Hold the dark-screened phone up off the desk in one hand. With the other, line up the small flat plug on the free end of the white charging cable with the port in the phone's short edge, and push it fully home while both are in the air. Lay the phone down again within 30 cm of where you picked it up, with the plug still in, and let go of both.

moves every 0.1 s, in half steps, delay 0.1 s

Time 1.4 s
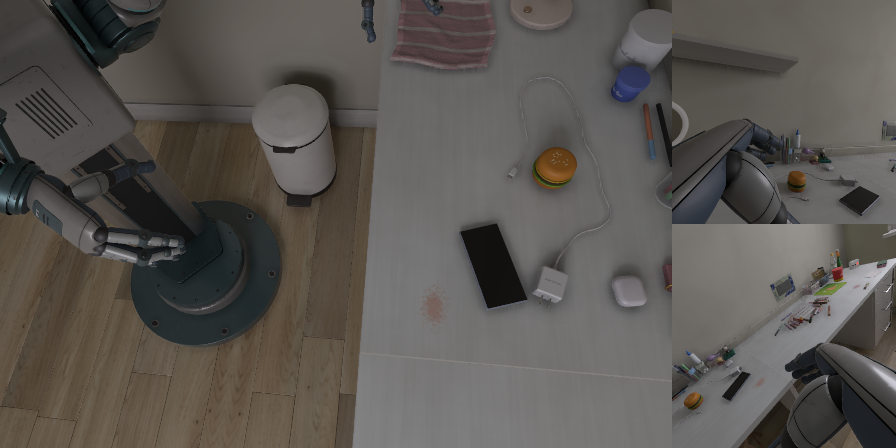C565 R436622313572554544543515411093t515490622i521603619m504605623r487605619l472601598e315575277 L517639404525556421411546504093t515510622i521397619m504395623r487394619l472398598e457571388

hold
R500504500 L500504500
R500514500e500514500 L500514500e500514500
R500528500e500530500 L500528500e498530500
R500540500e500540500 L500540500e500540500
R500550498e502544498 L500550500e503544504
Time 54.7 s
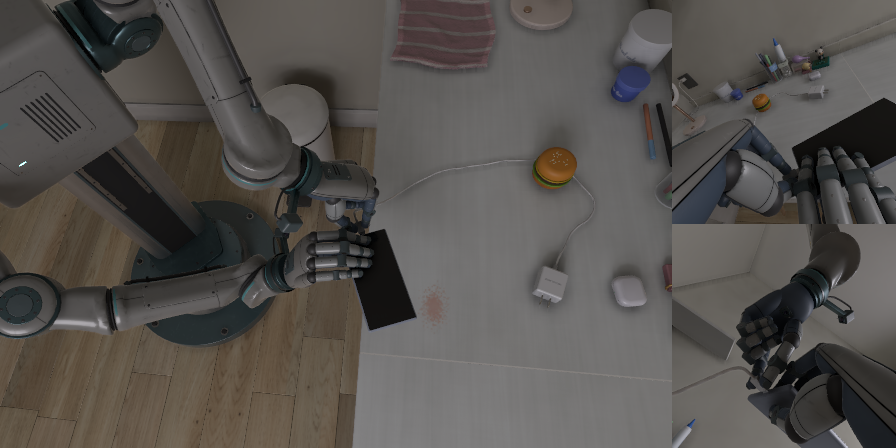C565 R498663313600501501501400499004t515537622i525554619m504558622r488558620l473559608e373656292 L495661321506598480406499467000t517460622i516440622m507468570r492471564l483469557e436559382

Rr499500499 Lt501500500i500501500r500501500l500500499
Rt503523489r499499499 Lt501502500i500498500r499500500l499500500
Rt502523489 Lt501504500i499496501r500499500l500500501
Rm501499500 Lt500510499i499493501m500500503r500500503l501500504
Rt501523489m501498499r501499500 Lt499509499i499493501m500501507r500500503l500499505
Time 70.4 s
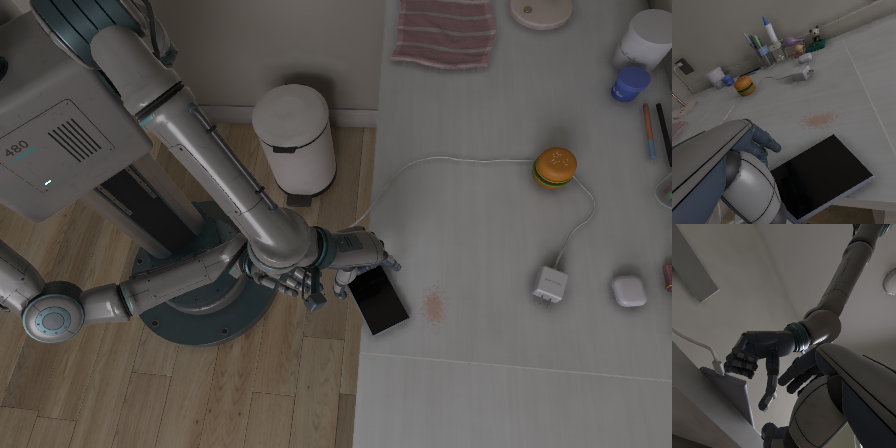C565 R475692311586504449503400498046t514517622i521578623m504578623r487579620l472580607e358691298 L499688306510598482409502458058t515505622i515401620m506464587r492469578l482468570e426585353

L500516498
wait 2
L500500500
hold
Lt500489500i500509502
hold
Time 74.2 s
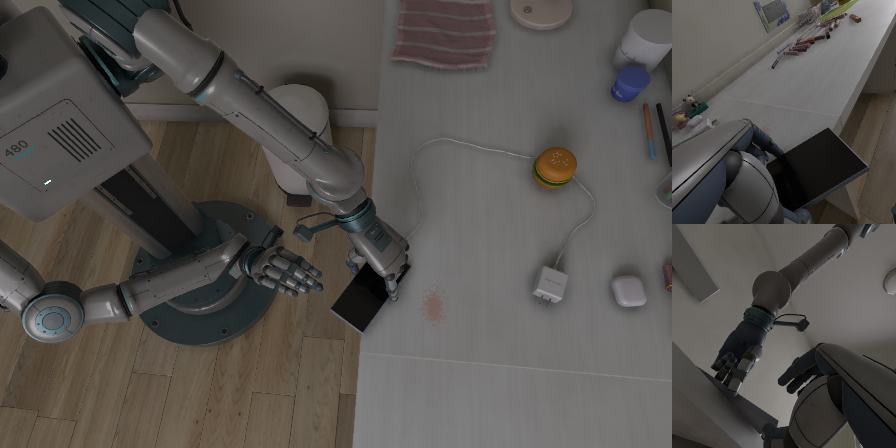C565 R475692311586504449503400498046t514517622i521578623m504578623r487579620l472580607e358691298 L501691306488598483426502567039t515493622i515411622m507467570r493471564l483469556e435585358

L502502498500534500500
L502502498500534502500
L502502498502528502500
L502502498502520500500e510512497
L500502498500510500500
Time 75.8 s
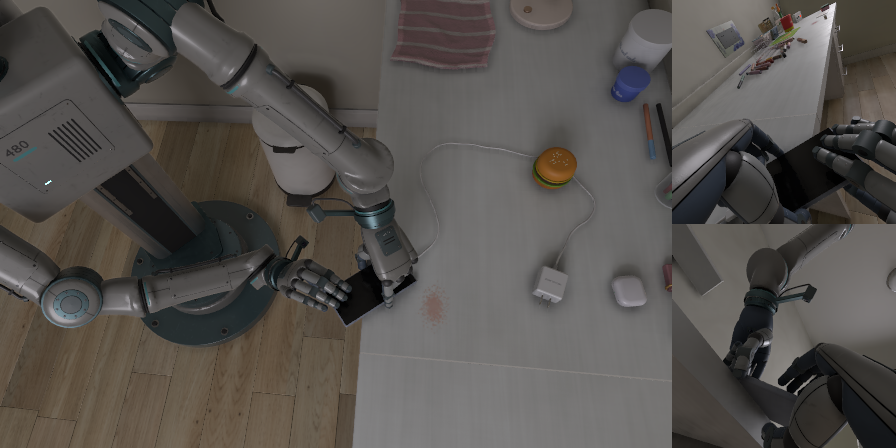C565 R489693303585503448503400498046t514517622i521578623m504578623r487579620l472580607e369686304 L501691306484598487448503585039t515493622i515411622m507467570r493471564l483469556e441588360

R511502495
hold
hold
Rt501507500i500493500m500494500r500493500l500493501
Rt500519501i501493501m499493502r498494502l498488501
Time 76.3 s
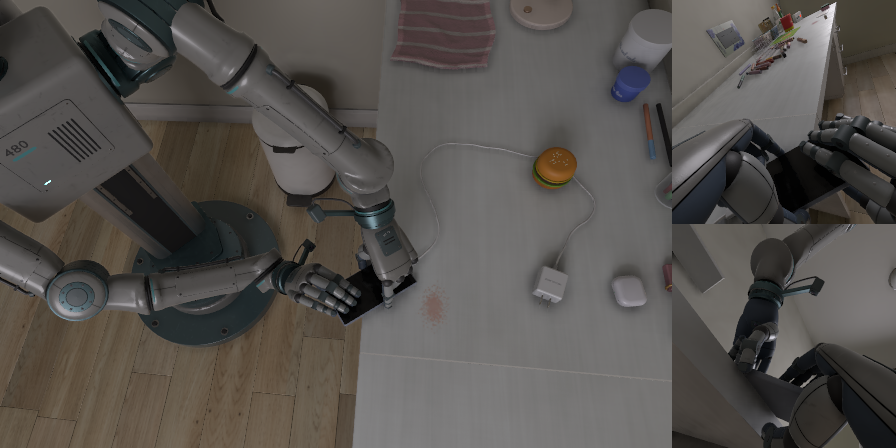C565 R492693302585503448503400498046t514517622i521578623m504577623r487578620l472580607e372685306 L502691306484598487448502585039t514493622i516411622m507467570r492471564l483469556e441588360

Rt502529494i501485498m500485496r498494502l499486501 Lt502485499i500514501l500500501
Rt505534486i501485497m500485495r499493501l500486500
Rt506533483i500485497m501486495r501490500l502487499
Rt507530479i499486495m501486493r501489499l503488498
Rt506529476i498486495m501487493r501489498l504488497
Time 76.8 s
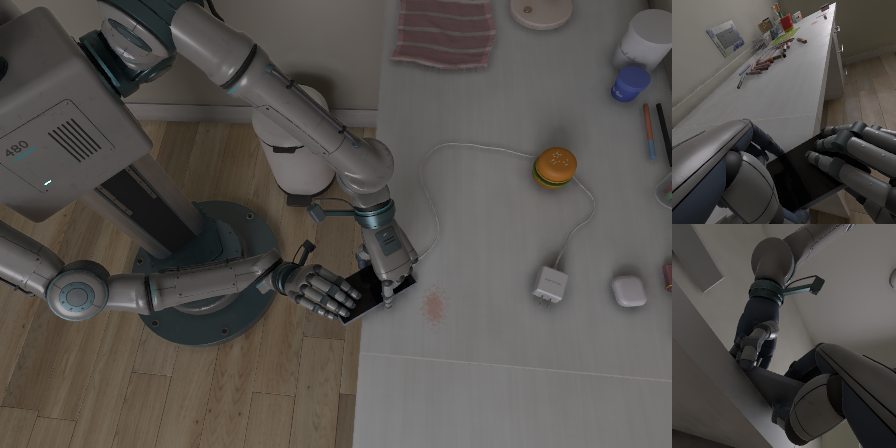C565 R492693302585504448503400498003t517543618i523562622m505562621r487564621l473557607e372685306 L502690306484598487448502585039t514493622i516411622m507467570r492471564l483470556e441588360

Rt506529476r501492498l505489496
Rr502489497l505489496
Rt505530477l506490495
Ri499488496m499489495r501491497l506490494 L500504500500500500500t503484499
Rt504530478r501492497l506491494
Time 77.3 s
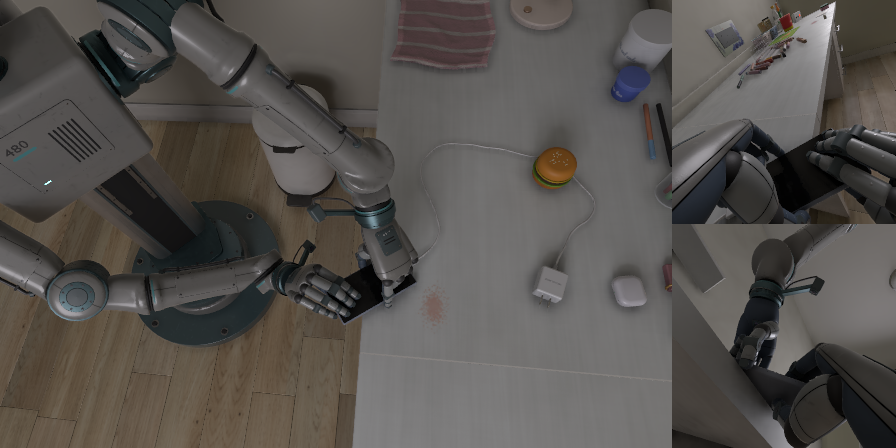C565 R492693302585503448503400499003t517543617i522560621m506561619r487560621l476544602e372685306 L502690306483598488448502585040t514494622i516411622m507467570r492471564l483470556e441588360

Rt505530478l502499498
Rl501499498
hold
Rl501498497
Rl501498497
Rt505530478l501498497
Rl501497497
Lt504484500i499513501
hold
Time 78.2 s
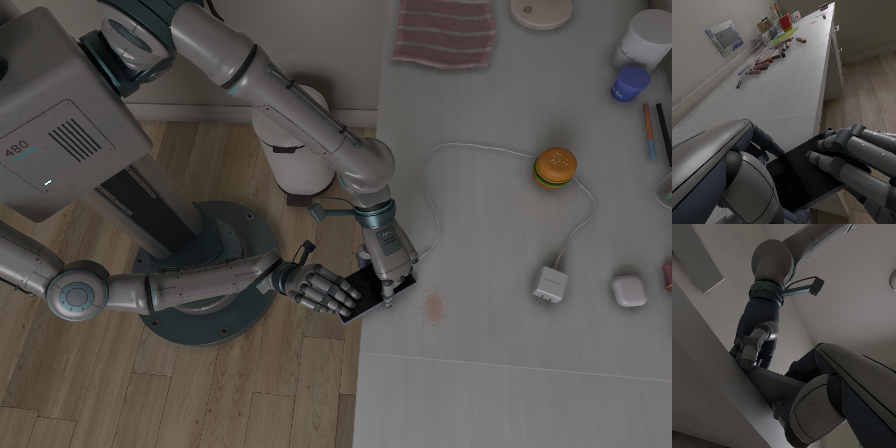C565 R492693302585503448503400499003t517543617i522560621m504561620r487561621l482535593e372685306 L502690306483598488448502586040t514494622i516411622m507467570r492471564l483470556e441588360

hold
Rt506530478l501499497 L500504498t503485500i500511501
R500500500 Lt501493500i500504501
L498502498t500499500i500499500r500500499
Rl500499497 Lt500502500i500497500r500500501
R500502500t504528479i499486495l500498497 L500498500t500504500i500495499r499500500
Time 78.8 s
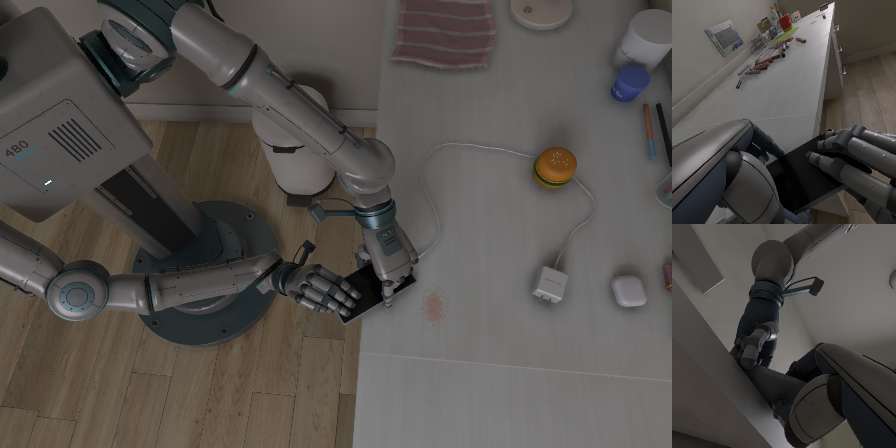C565 R492693302585503448503400499002t518544616i522562621m504561620r487560620l483533590e372685306 L502690306483598488448502586041t515495622i515412622m507467570r492471564l483470556e441588360

Rt502526481i499483494m501488494r501494498l500498496 L500496500t500506500i501493499m500499506r500500503l500499504
R500504498 L502488500i500494499m500499511r500499507l500500505
L502480500i500497499m500498511r500499505l500499509
R500500498 L504472500m499497510r500500503l500500505
R500498498 L506468503t500501500r500499503l500500506
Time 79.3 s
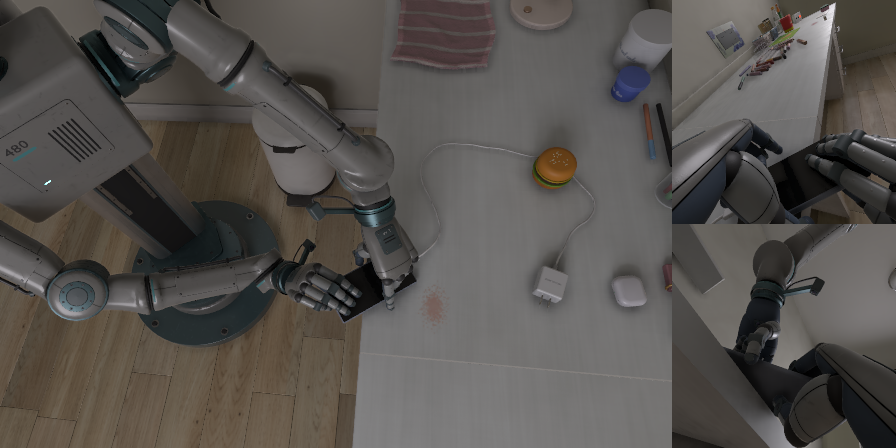C565 R492693302585503448502400498002t518545615i523563622m504561620r488559620l483531585e372685306 L502688306483598487448502585050t515500622i516404621m507466579r492471570l482469562e440587360

R500492498 L511466505m499498504r500499503l500500505
R500486500 L517464508m500499502r499499503
R500480500 L523466513m500500502r499499503e498496504
R498480500 L523472513r499499503l501499502e502500502
R498486500 L515484508r500499503l501499502
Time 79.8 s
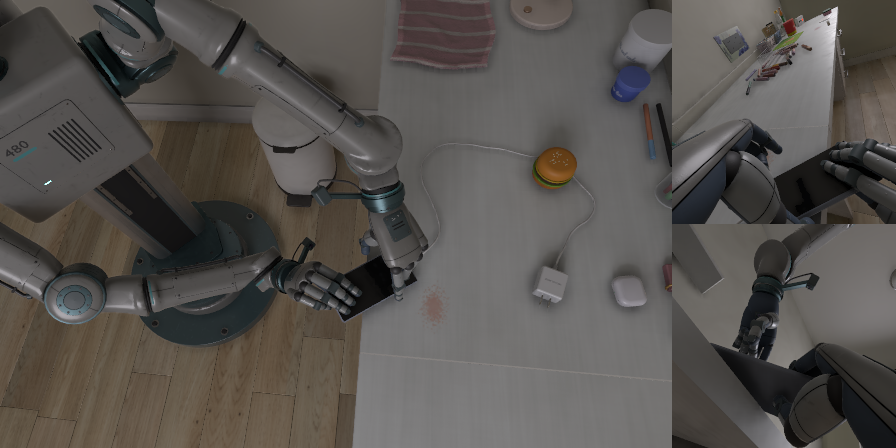C565 R492689302585504448503400498001t518545615i523563622m505561620r488559620l483531585e371684304 L506678308484598487448502585052t515501622i516404621m506464586r491469576l482469568e438584362

hold
Ll500499501
Ll500499501
hold
hold
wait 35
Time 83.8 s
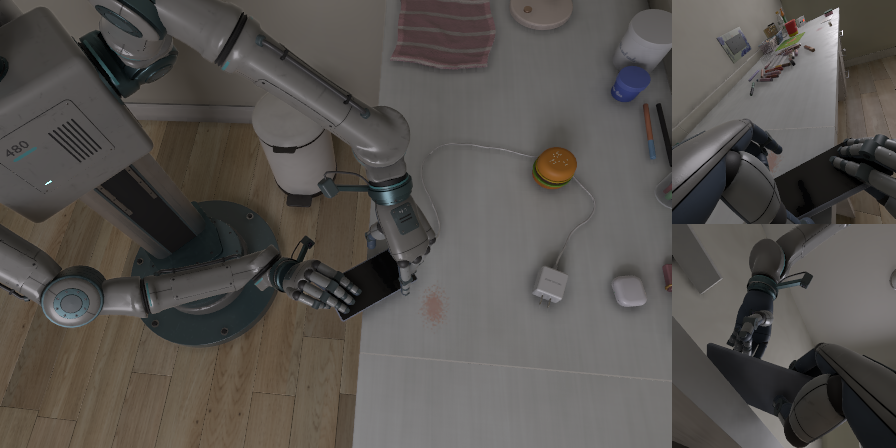C565 R492688302585504448503400498001t518545615i523563622m505561620r488559620l483531585e371684303 L507677309484598488448502585052t515501622i516404621m506464587r491468578l482468570e438584362

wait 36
R500494500500500498500 L504494502t500491500i500502501
R500490500 L507486505t500488500i500505501
R500484498498498498500 L509482505502500502500t500489500i500506502
R500480498496498498500 L511480507t500491500i500508502
R500476498496498498500 L513478508503498504500t500494500i500507501
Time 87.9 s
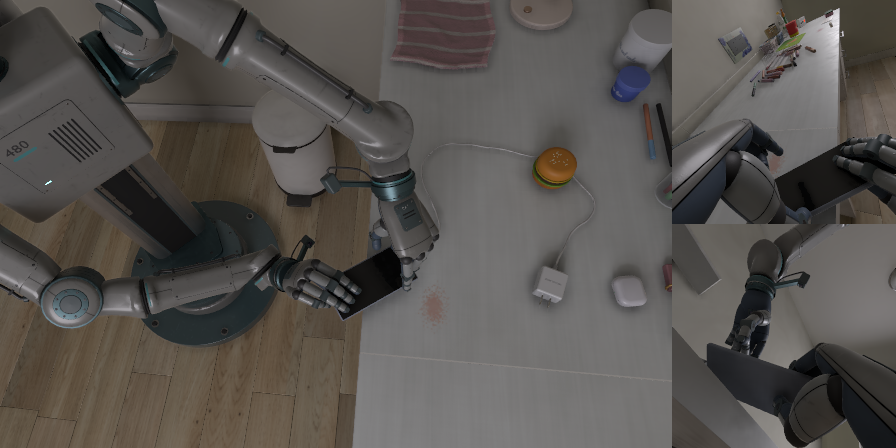C565 R492686302586502449502400499001t518545615i523563622m505561620r488559620l483531585e371683302 L509674310483598488448501585039t515490622i516409622m506464587r491468578l482468570e438584363

R500474498494496497500 L515472508503498504500t500495500i500511501
R500472496494496497500 L515472508503498504500t500497500i500512501
R500472496497496496500 L515472508503498504500t500496500i500514500
R500472498497496496500e497496492 L515472508503498504500t500496500
R500474498496496498500 L517472510t500494500i499508500
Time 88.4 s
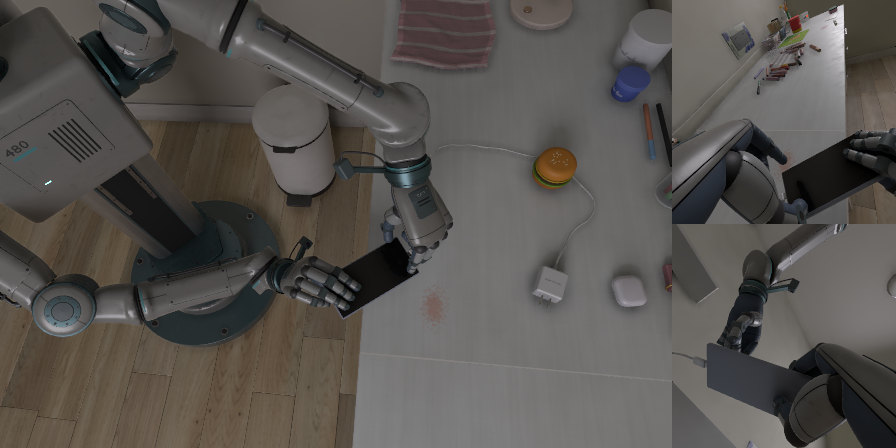C565 R492679301587498451500400503001t518545615i523563622m505561620r488559620l483531585e370681298 L512668312479597491447497585025t515483622i516424623m506464587r491468578l482468570e439584364

R500474498494498497500 L517472510503500504500t500494500i499505500
R500472498494498497500 L515472508503498504500t500494500
R500476498496498498500 L515476508503498504500
R500478496496498498500 L515478508503500506500t500495500e510510497
R500482498498496498500 L517486510505500507500t500495498i501505499m500500499r500501499e517514496
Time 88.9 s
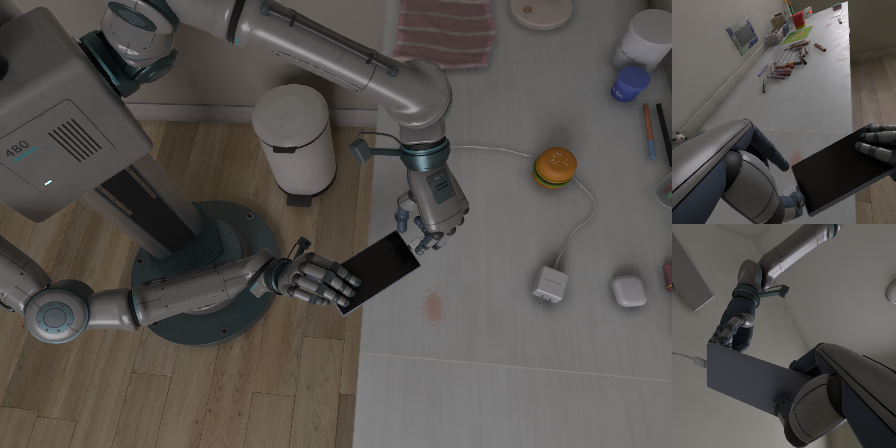C565 R492672300588494453497400508001t518545615i523563622m505561620r488559620l483531585e370679295 L517660314476597493446492584012t515476622i515433623m506464587r491468578l482468570e441584365

R500488498498498498500 L517494510507500507500t500497500i500501500m500499500
R500494500 L515500508i500499500
L511508507
L505510507
R500498500 L503510504
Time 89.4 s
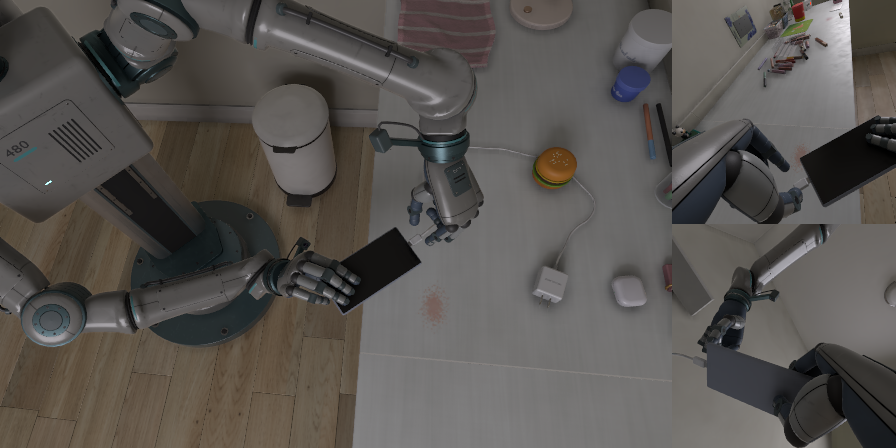C565 R492670300589492455496401509001t518545615i523563622m505561620r488559620l483531585e370678294 L521659317471596497446487583009t515472622i515433623m506463587r491469578l482468570e445587365

L503510504
L504508502
L502506502
hold
hold
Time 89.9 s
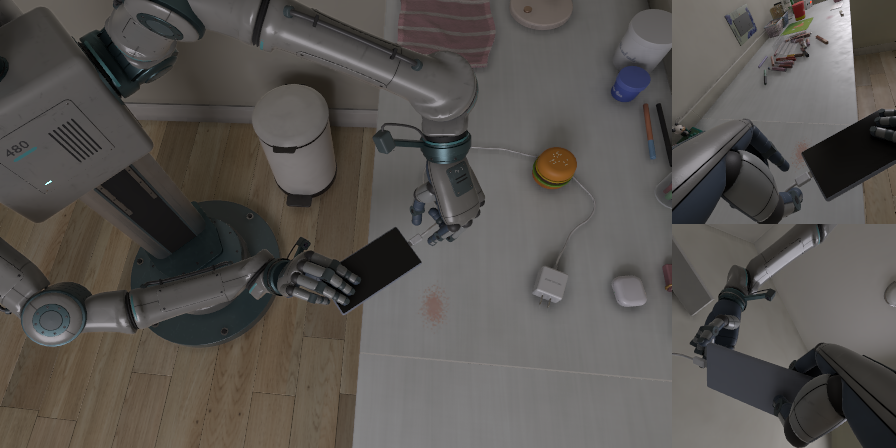C565 R492670300589492455496401509001t518545615i523563622m505561620r488559620l483531585e370678294 L522661318471596497446487583009t515472622i515433623m506463587r491469578l482468570e446588365

hold
L496508500502500500500
L492518499
L492524497502498500500
L494520497
L496512500500498500500
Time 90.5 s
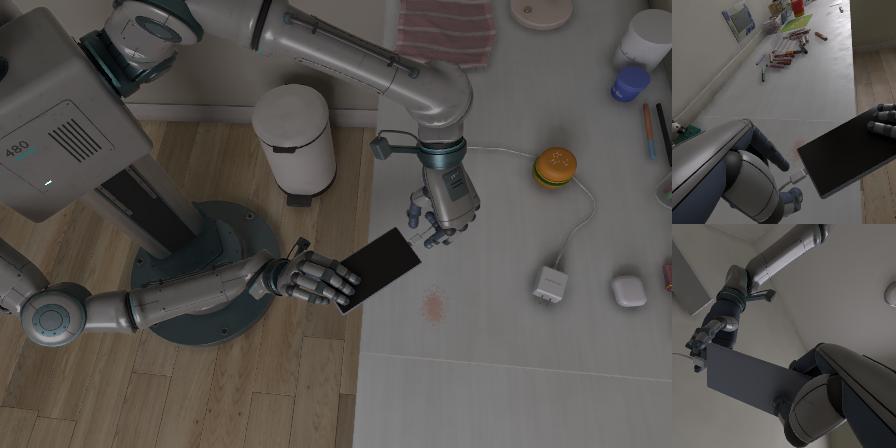C565 R492670300589492455496401509001t518545615i523563622m505561620r488559620l483531585e370678294 L520665318471596498446486583009t515472622i515433623m506463587r491469578l482468570e446588364

hold
hold
hold
L498498502t500494499i501506499
hold
Li501504500
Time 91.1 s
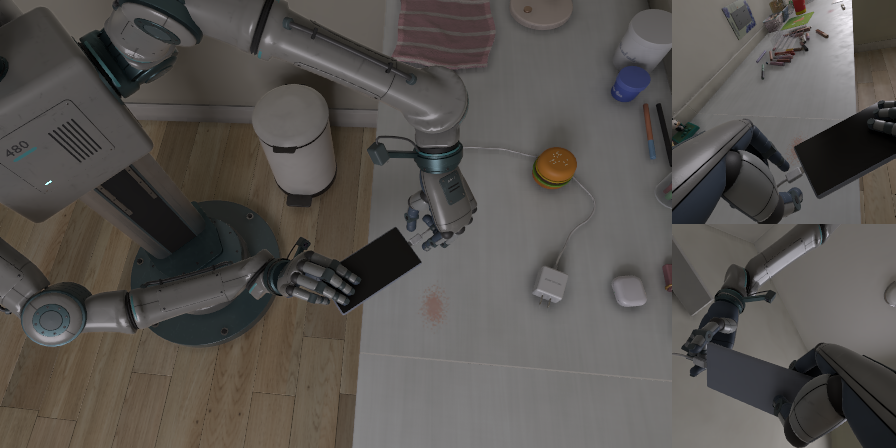C565 R492670300589492455496401509001t518545615i523563622m505561620r488559620l483531585e370678294 L520666318471596497445486582008t515471622i515434623m506463587r491469578l482468570e445588364

Lt500496500i500499500
hold
Lt500497500i500503499m500501500
Lt499497500i500504499
Lt499496500
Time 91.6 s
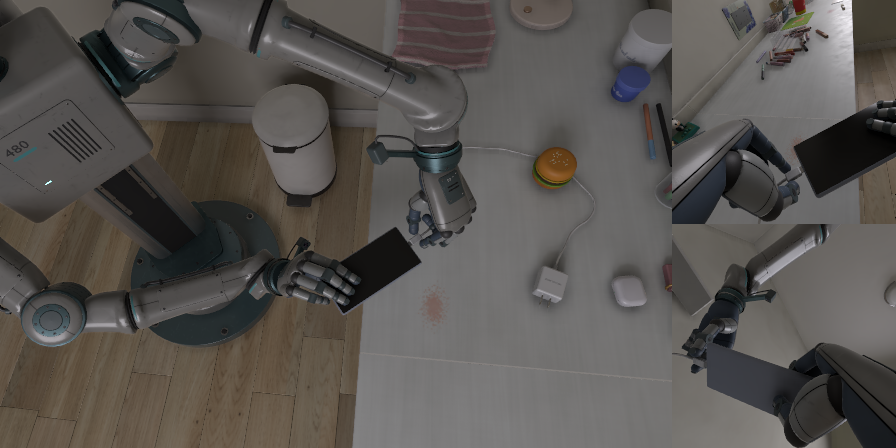C565 R492670300589492455496401509001t518545615i523563622m505561620r488559620l483531585e370678294 L520666318471596497445486582000t515464622i516438622m506464587r491469578l482468570e445588364

Lt500500499i499494501
Lt502487494i501508498m500501498r500500498l501500499
L498500500t504476487i504523492m500502496r500501496l501501496
L496500498500502500500t505468482i507534486m500502496l502501496
L493498495500504498500i506532486m500502496r500501496l502501496
L491500493502506498500m501502496r500501496l502500496
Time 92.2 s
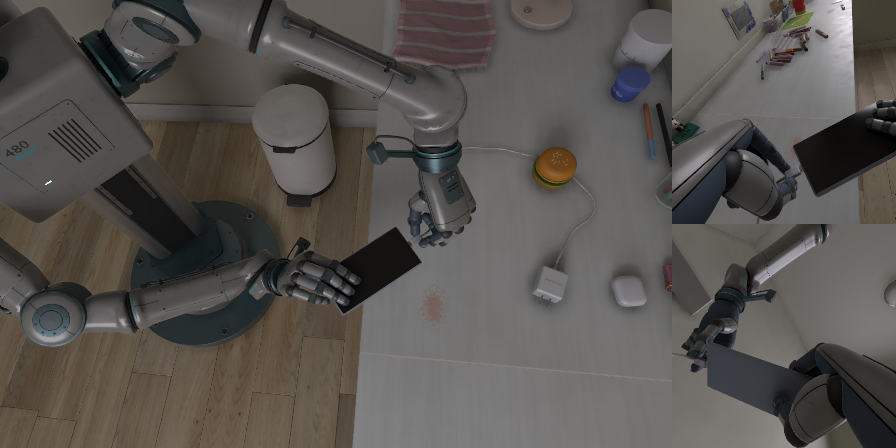C565 R492670300589492455496401509001t518545615i523563622m505561620r488559620l483531585e370678294 L519666318471596497445486583000t516459620i516439622m506465585r492470575l482469567e445588364

L489500493m501502496r500501496l501500496
L489500491m501502496r500501496l501501496
L489500491500502500500m500502496r500501496l501501496
L487500490m500502496r500501496
L485500492t508470482m500501496r500501496l500500498
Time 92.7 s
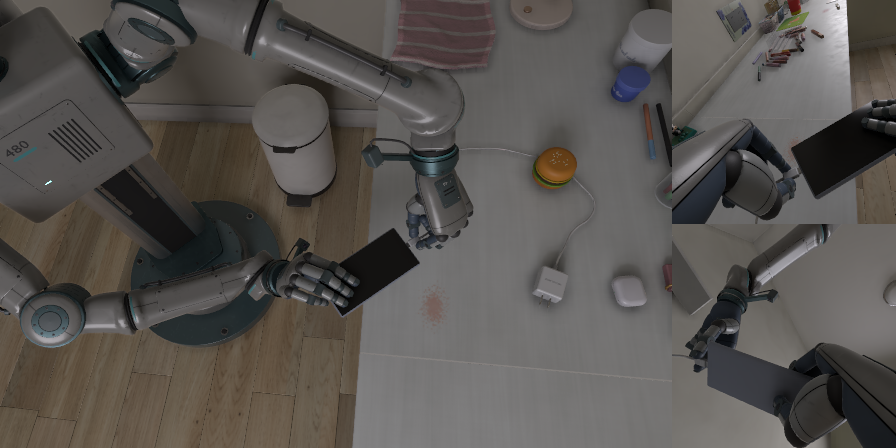C565 R492670300589492454496400509001t518545615i523563622m504561620r488559620l483531585e369678294 L518666316472596499447485584000t513459620i516439622m506465582r492471570l484470561e444588363

L485500492r500501496l500499498
L489500493
L491502493m500501496r500500497l500499499
L493502495
Lm500501496r500499498
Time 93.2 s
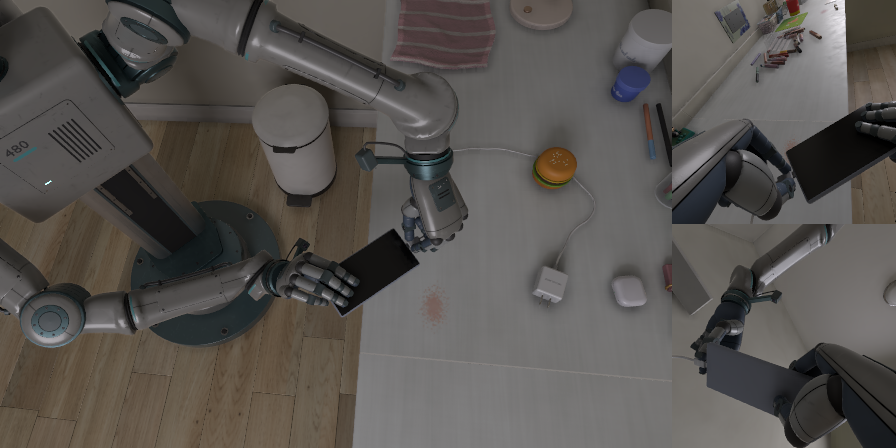C565 R492670300589492454496400509001t518545615i523563622m504561620r488559620l483531585e369678294 L516666315472596499447485584000t513459620i516439622m506465579r492472566l483469557e443587363

Lm501501496r500499498
Lt507477488i504524491
L498500498t502492497i501508498m500500501r500501500
L502500500t500501500i499499500r500501501
L502500502t500503500i499497500
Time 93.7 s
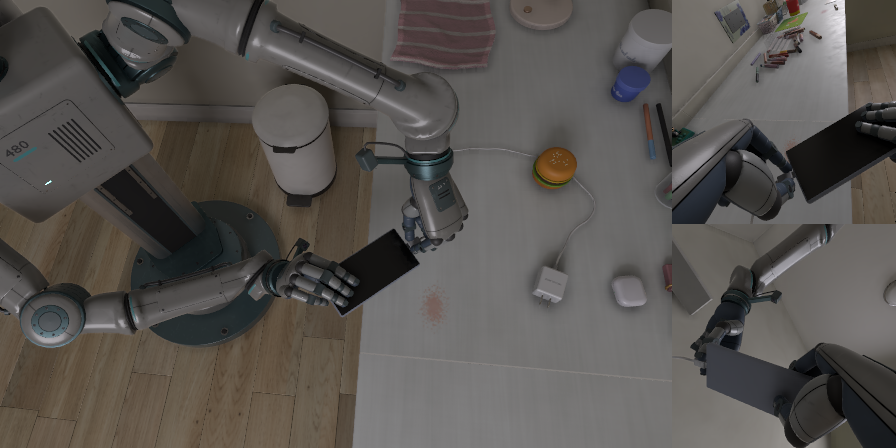C565 R492670300589492455496400509001t518545615i523563622m504561620r488559620l483531585e369678294 L516666315472596499447485584000t512459620i517438622m507466576r492472565l483469557e443587363

Li500498500e499502494
L500500500i500499500
hold
hold
L502500502500500498500
L503500504505500493500i500499500
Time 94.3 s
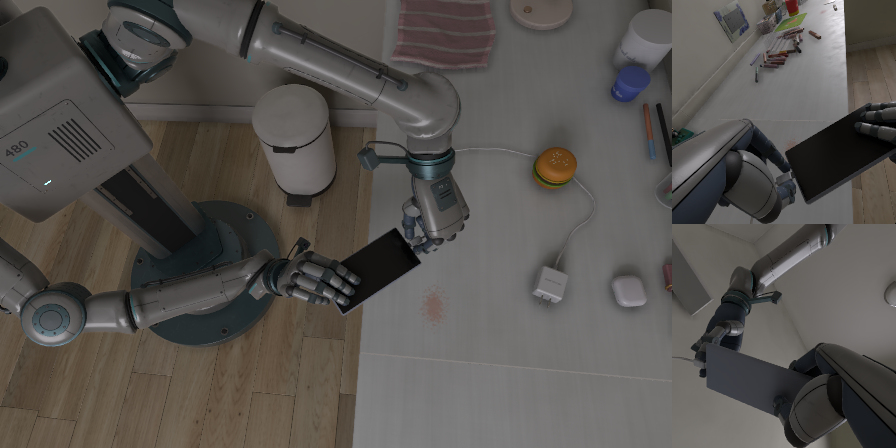C565 R492670300589492455496401509001t518545615i523563622m504561620r488559620l483531585e370678294 L517666316472596499448485584000t512462620i516436622m506466577r492472566l483469557e443587362

L505500505508498487500
L507500505510498485500i500503500
L509500507510498485500i500505499
L509500507510500485500
L507500505508500487500i500504499
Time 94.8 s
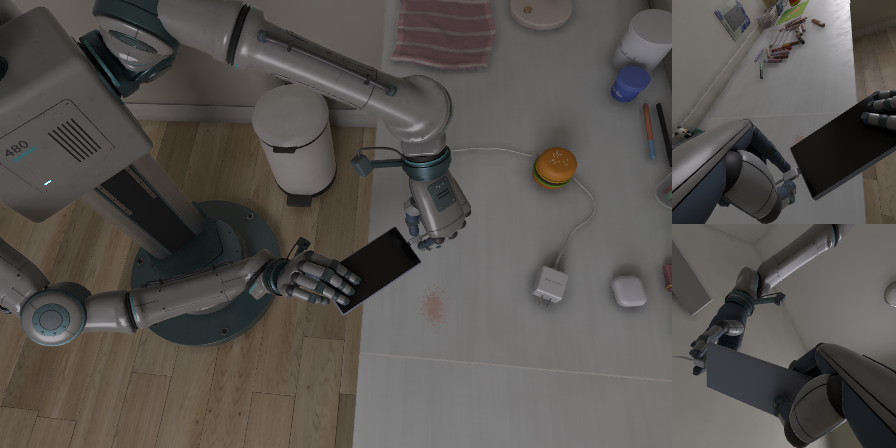C565 R492670300589492455496401509001t518545615i523563622m504561620r488559620l483531585e370678294 L519666317484598506445486582000t512463620i516438622m506466577r492472566l483469557e438587358

L504500502505500493500
Li500503500
hold
Li500503499
hold
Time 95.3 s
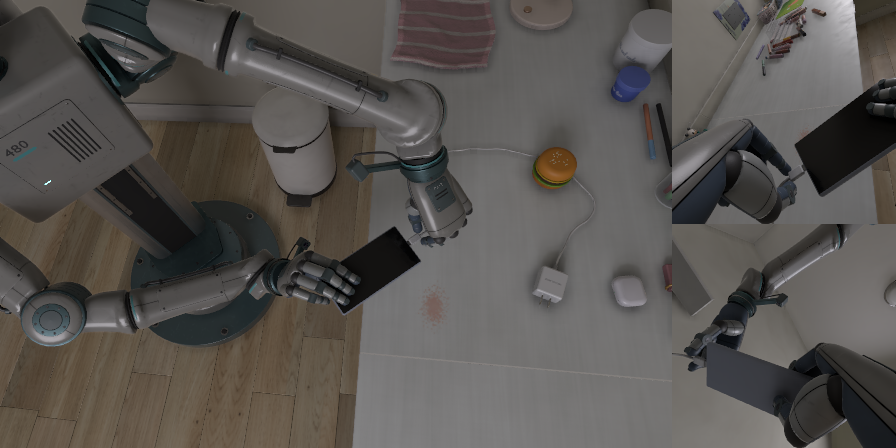C565 R492670300589492455496401509001t518545615i523563622m504561620r488559620l483531585e370678294 L520666318488599510444485582000t512463620i516440622m506466577r492472566l483469557e437587357

hold
Lt500498499
Lt503501501i500497501m500498509r499498506l500500507
L500500502498494498500t503498500i499495501r499497511l499499513
L500500502497488496500t503496499i500498500m500500503r499498506l500500508
L500500502495486495500t502493499i500503500m500502496r500499498l500500501
